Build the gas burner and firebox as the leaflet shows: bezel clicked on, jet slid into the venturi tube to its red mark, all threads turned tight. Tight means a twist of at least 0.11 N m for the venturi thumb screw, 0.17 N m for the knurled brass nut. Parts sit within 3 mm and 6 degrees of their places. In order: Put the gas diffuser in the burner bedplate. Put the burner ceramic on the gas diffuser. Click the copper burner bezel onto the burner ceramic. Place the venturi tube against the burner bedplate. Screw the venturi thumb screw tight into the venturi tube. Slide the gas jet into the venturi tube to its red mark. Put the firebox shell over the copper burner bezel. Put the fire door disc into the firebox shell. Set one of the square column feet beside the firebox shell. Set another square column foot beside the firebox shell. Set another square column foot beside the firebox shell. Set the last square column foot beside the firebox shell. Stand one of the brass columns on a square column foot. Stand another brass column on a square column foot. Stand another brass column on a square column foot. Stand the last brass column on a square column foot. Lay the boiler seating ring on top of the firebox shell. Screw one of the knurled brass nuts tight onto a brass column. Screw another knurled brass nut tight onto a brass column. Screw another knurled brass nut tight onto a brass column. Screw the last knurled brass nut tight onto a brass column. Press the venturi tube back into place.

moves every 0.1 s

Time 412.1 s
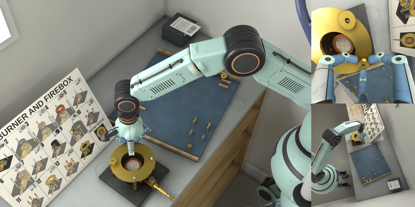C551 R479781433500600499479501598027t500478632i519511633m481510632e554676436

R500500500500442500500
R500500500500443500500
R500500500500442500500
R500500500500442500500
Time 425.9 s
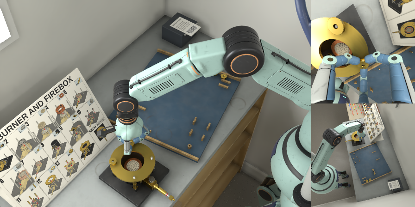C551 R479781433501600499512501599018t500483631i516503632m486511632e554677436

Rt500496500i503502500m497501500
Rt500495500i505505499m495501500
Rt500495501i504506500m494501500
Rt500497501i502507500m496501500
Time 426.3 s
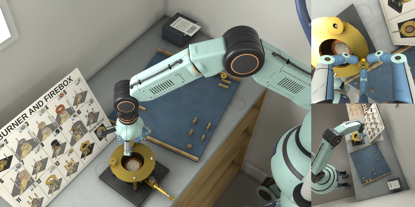C551 R479781433501600499513501599028t500478632i521507632m482512632e554677436

Ri500505501
Rm500499500
Ri499501500
Ri499500500
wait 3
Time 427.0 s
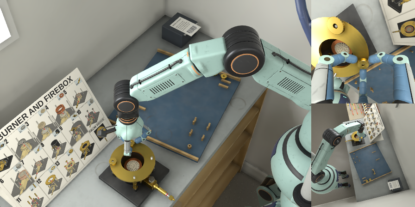C551 R479781433501600499513501599031t500476632i520511632m480511632e554677436

hold
hold
R500501500
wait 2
R500492500
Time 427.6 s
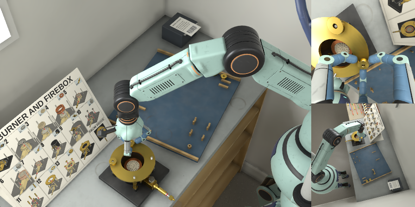C551 R479781433501600499513501599031t500476632i520511632m480511632e554677436

R501483501t500497500i503502500m497502500
R508476509500497500500
R516475520500495500500
R527479533500492500500
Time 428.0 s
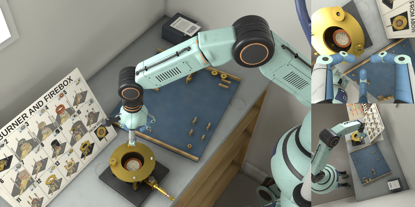C551 R484771439501600499508501600037t500474632i523513632m477513632e559670438

R535488542500490500500
R539493547500489500500
R540496549500488499500
R540498549501487499500
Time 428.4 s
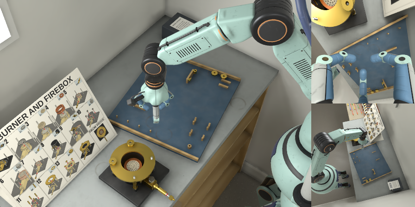C551 R501768459500600499490501599037t500473632i523513632m477513632e571660447

R541499549501486500500
R541500549501486500500
R540500548501486499500
R540500549501486499500
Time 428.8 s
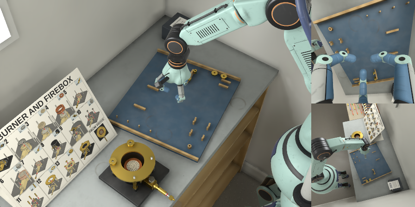C551 R519768481500600499468501595037t500473632i523513632m477513632e582654454

R540500549501486499500
R540500548501487499500
R541501549501487499500
R541502549500487499500
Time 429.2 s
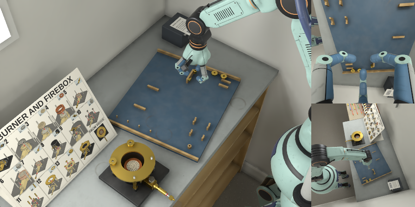C551 R537768502500600499450500586037t500473632i523513632m477513632e590651462

R539505548500487500500
R538511547501488500500
R537518545501489499500
R532526539501492499500
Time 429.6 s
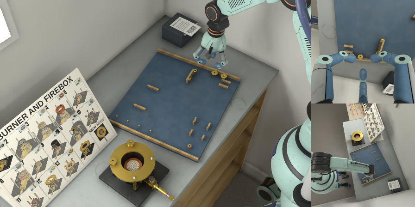C551 R554774522499600499435501576037t500473632i523513632m477513632e595653472

R525533531501494499500
R517534521
R509532512
R503524505501500500500
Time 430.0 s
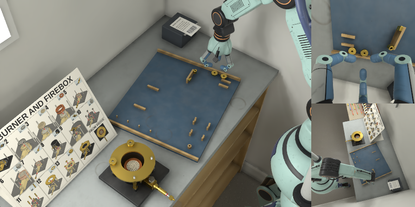C551 R560787530500600499432501574037t500473632i523513632m477513632e593660482

R500516501
R500508500
hold
hold
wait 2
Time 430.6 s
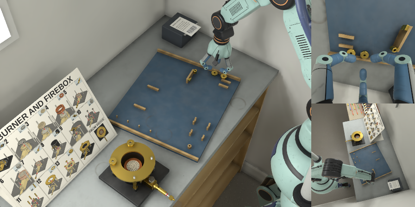C551 R561791530500600500432500574037t500473632i523513632m477513632e592662484

R497502496497506502500t500503499i498499499m501499499
R494505492493512503500t500507497i492496496m507496496
R494510493492512503500t500503499i498499499m502499499
R495514495494510503500t500506498i493496496m507496497
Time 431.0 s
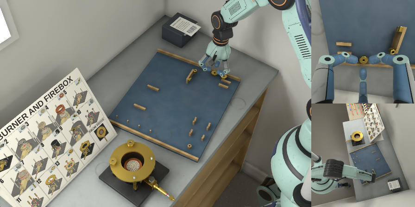C551 R559794528496600492443504582028t500478630i519511630m481511630e591665486

R497513498496506502500t500497502i502501502m498501502
R500509499t500502500i495497499m504497499
R501505500500500500500t500497502i503501503m497501503
Ri502501502m498501502
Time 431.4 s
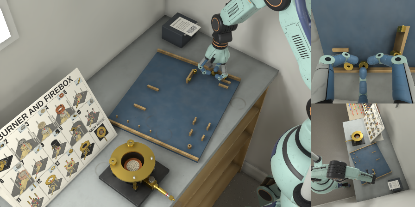C551 R558798527494599489447506585024t500479631i517510630m483510630e590667489

R500500500
hold
hold
R500502500
R500504500
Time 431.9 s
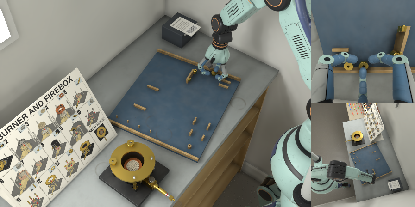C551 R558798527494599489447506585030t500477632i519511632m480511632e590667489

R500504500
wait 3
Rm499501501
hold
Rm499501502
hold
hold
Rm499502502
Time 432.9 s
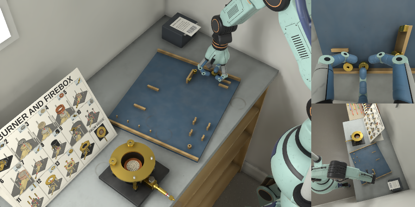C551 R558799527494599490447506585030t500477632i520511632m480511632e590668489

R499501499
R497501496
R495501491
R493501487
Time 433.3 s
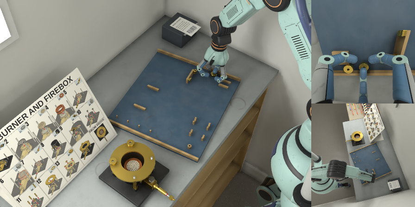C551 R557799525494599490447506585031t500477632i520511632m480512633e589667488

R491501484
R492501485
R493501487m500500501
R495502490
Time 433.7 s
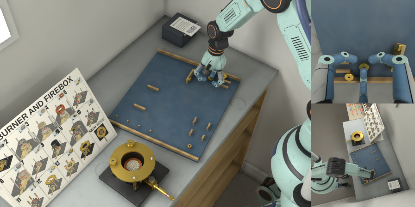C551 R553798519494599490447506585031t500477632i520511632m480513633e587666485

R497502494m500499501
R498501496
hold
R500499499m500499501
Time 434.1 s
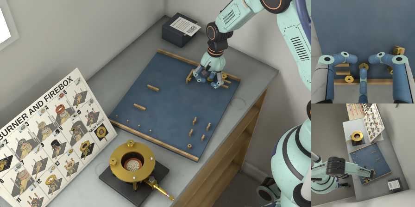C551 R553798518494599490447506585030t500477632i520511632m480512633e587666485

R500496499
Rm500499500
Rm500500499
hold
hold
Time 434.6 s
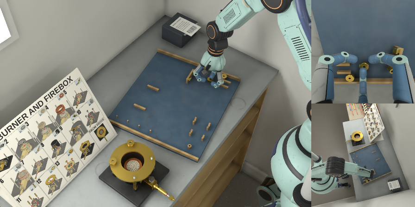C551 R553797518494599489447506585030t500477632i520511632m480511633e587665484

R500494501
R500488500500499500500t500497500i503502500m497502500
R500485500502491500500
R501485501503481500500i503502500
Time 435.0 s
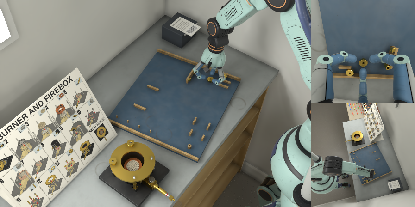C551 R553792518495599491439504579036t500474633i522513632m477513633e589663482

R501489503505470500500
R502495505506462500500
R503499506506459499500
R503500506506461498500
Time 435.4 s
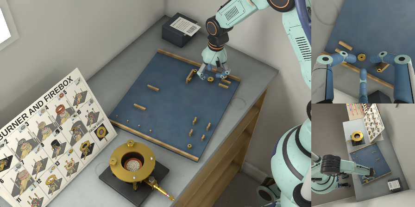C551 R554790520499600497406500533037t500474632i523513633m477513633e590661480

R503501506504473499500
R503501505502487499500
R502501503
R500501501500499500500
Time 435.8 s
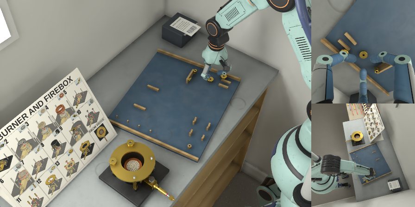C551 R555791522500600500401500515037t500474632i523513633m477513633e589661480

hold
hold
hold
R500507500
R499514500
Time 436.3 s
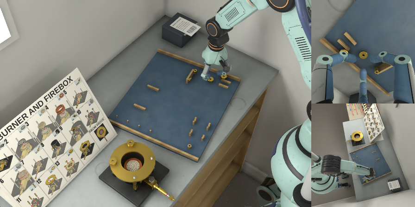C551 R555792522500600500401500514037t500474632i523513633m477513633e589661480

R499520500
R499523501
R500518500
R500511500
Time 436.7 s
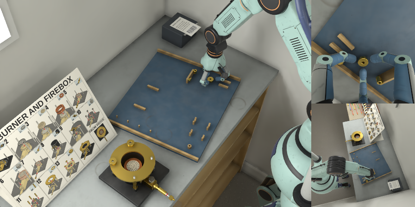C551 R555801522500600500401500514037t500474632i523513633m477513633e586666484

R500505500
R500502500
hold
Rt500506500i496497500m505497499
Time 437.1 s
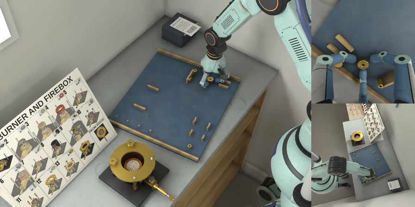C551 R555802522500600500401500514037t500474632i523513633m477513633e585667485

hold
Rt500505500i496498500m505497500
Rt500503500i496498500m504498500
Rt500502500i496498500m504498500
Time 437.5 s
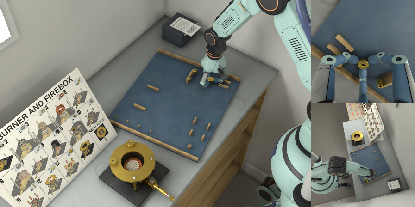C551 R555802522500600500401500514025t500480633i519511633m482510633e585667485

Rt500503500i496498500m504498500
Rt500503500i496498500m504497500
Rt500500499i498499499m502499499
Rt500502497i495497496m505497496
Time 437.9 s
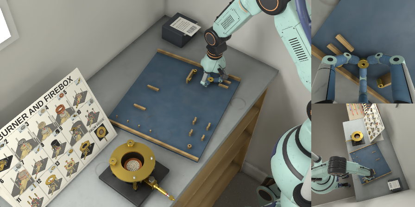C551 R555802522500600500401500514021t500481633i516509633m484509633e585667485

Rt500505496i492495494m508495494
Ri491495494m509495494
Ri492496495m508496495
Rt500503499i495498497m505498497
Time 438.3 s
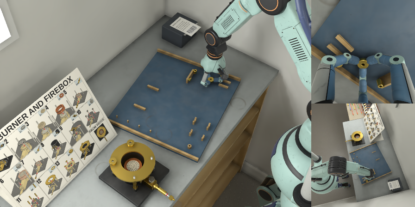C551 R555802522500600500401500514019t500482632i515508632m485508632e585667485

hold
hold
R500498500t500503498
R500496500
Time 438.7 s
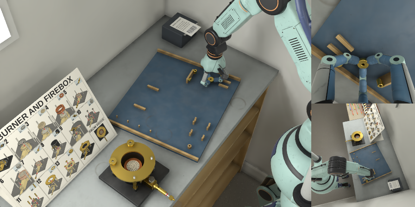C551 R555801522500600500401500514020t500482632i516509632m485508632e585667485

R500490500
R500482500
R500472500500497500500
R499462498500492500500
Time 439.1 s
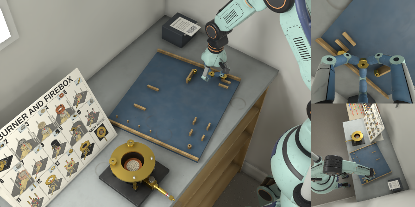C551 R555792522500600500401500511020t500482632i516509632m485508632e588662481

R495454492500482499500
R490449484500471499500i494497496
R483453473499465499500t500504498i493496496m507497496
R478462463499463499500t500505497i492496495m508497495
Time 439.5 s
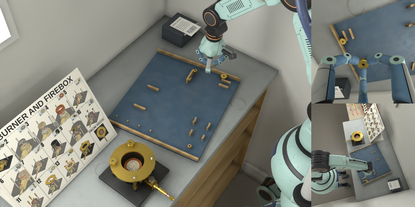C551 R549771513500600500406500467019t500482632i516508632m485508632e594652469

R473473456500460500500
R470482451499458500500i492496495
R469490449499458499500
R468496449499457500500
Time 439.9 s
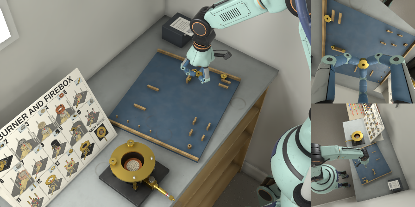C551 R536764491501600501445501417019t500482631i516508632m486508632e595648457

R468499448499456500500
R468500448499455500500
R468501447499454500500
R469501448499455500500
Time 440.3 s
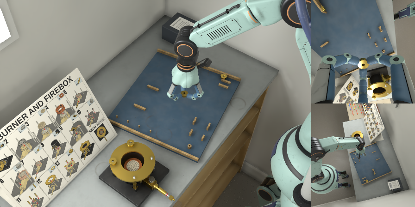C551 R524764471501600500503500400019t500482631i516508632m486508632e589649450

R468500448499456500500
R468500448499457501500
R469501448498457501500
R469501447499457500500
